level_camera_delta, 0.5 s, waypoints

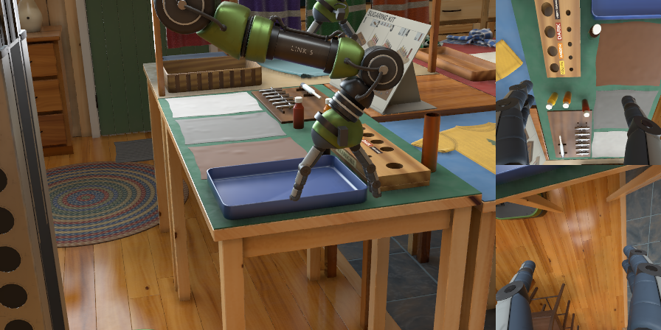R 147 472 1079, 0 100 1, 99 0 12, 126, tips 0 -75 146, 12 74 147, -12 74 147. L 202 342 1656, -1 100 1, -99 -1 -12, 126, tips 0 75 145, 12 -74 147, -12 -74 147. Base. Camera 1389, -1 36 93, 100 3 0

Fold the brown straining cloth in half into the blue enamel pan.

R499498504499500500500 L498500505499500500500 B500503500
